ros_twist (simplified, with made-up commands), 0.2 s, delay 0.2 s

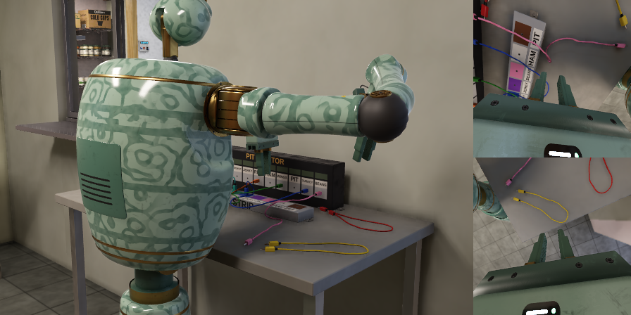R 371 -365 1084, 6 29 -96, 98 -22 -1, 23. L 460 28 977, 0 -9 -100, -100 -7 1, 23. Base. Camera -782 -1026 1311, 72 68 -18, 69 -73 0

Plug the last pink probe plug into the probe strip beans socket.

right_twist: {linear: {x: 0.000, y: 0.000, z: 0.000}, angular: {x: 0.00, y: 0.00, z: 0.00}}
right_gripper: {position: 0.023}
left_twist: {linear: {x: -0.112, y: -0.067, z: -0.020}, angular: {x: -0.07, y: 0.18, z: -0.69}}
left_gripper: {position: 0.023}
cmd_vel: {linear: {x: 0.000, y: 0.000}, angular: {z: 0.00}}
